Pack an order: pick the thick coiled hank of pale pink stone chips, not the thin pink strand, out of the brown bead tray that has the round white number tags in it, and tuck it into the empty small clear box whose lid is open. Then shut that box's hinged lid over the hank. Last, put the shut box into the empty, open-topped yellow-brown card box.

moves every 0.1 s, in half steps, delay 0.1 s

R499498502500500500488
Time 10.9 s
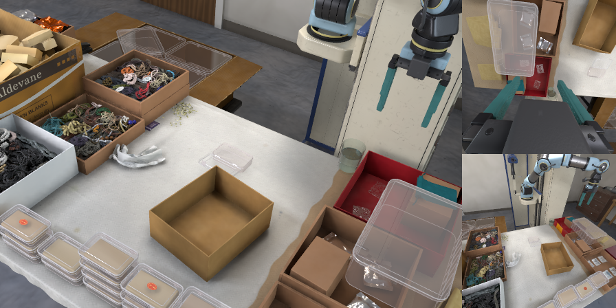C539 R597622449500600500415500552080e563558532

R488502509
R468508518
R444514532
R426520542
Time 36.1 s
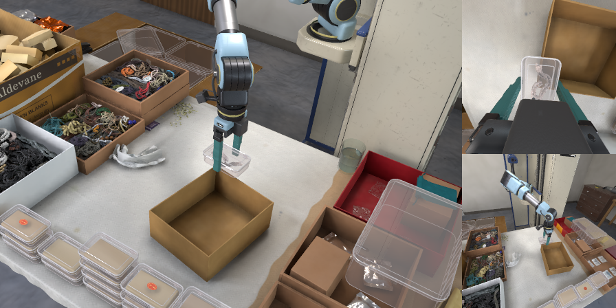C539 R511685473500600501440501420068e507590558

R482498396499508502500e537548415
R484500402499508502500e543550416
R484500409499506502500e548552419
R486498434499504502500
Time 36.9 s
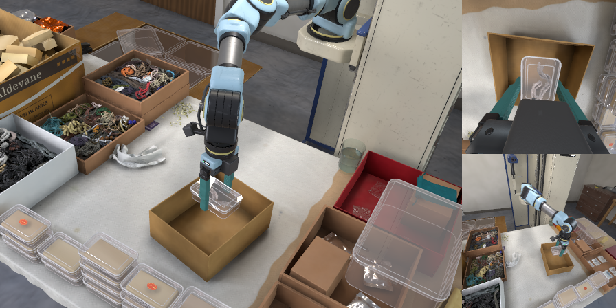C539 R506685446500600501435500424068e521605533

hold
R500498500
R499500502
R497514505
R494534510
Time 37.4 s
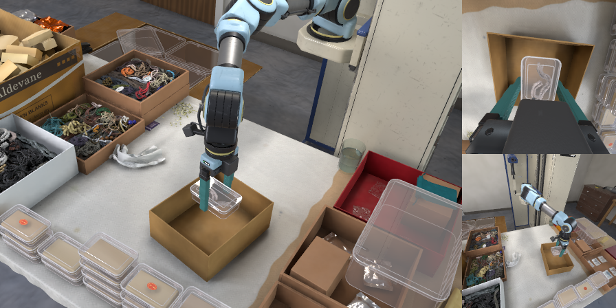C539 R506686446500600500435500424068e521606533

R495558509
R497572505
R501574503
R502568501e499544497
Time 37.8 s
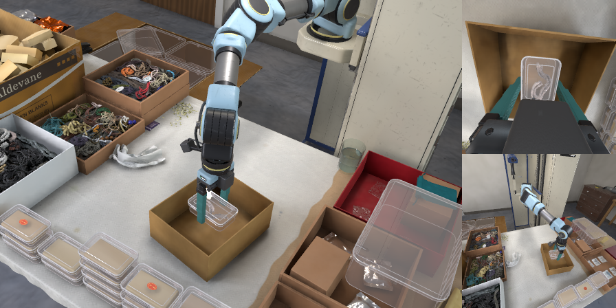C539 R505699447500600501435500424068e519611533

R502552501
R499536502
R499524502
R500520500
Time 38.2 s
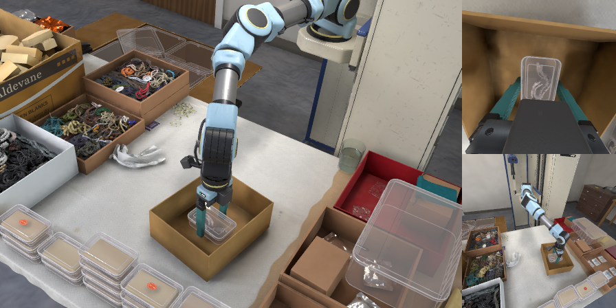C539 R505711447500600501435500424068e520620532

R500508500
R502502501
hold
hold
R501498503500502500512
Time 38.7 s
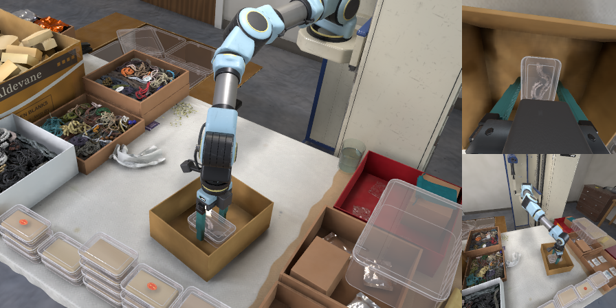C539 R505713447500600500435500424068e520621531

hold
hold
hold
R500494500
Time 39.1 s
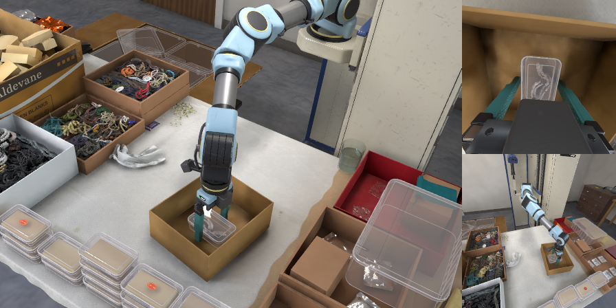C539 R505713447500600500434500424080e520621531

R500474500
R502448501
R501422503
R499406502e495450513
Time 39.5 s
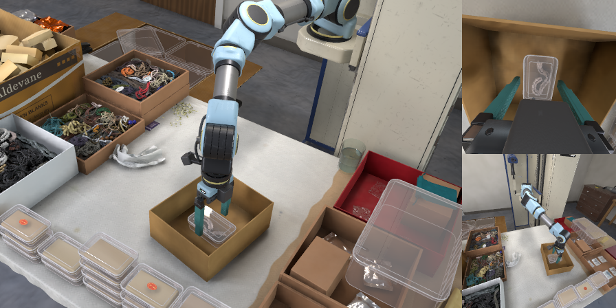C539 R505703447499600500434500424080e519614533

R501400503
R501406503
R501426503
R501452503
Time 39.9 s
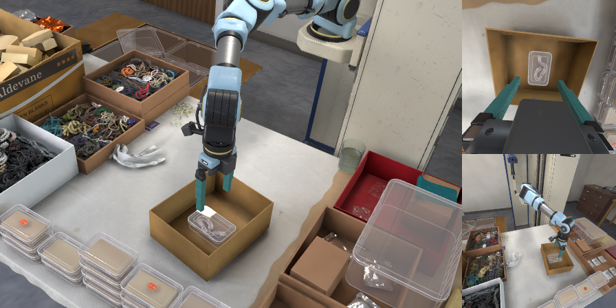C539 R505685447499600500435500424080e519605535

R502474501
R500492500
hold
hold
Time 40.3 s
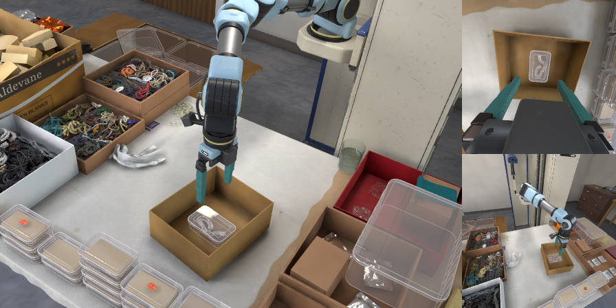C539 R505680447500600501434500424080e520602535

hold
hold
hold
hold
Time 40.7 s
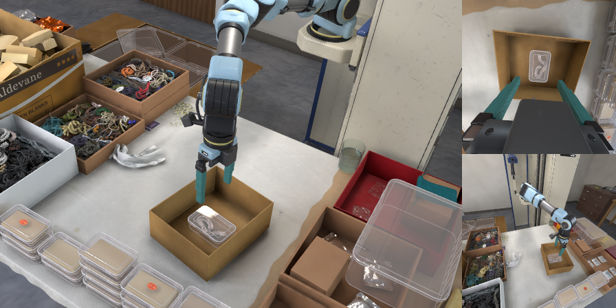C539 R505680447500600501434500424080e520602535

hold
hold
hold
hold
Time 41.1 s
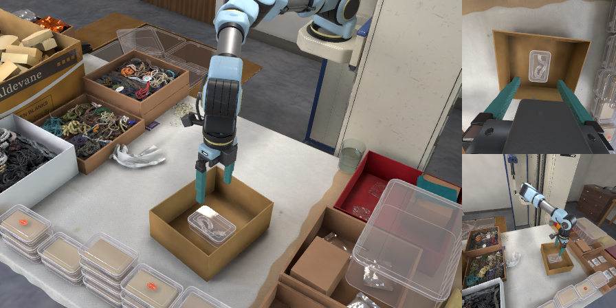C539 R505680447500600501434500424080e520602535

done
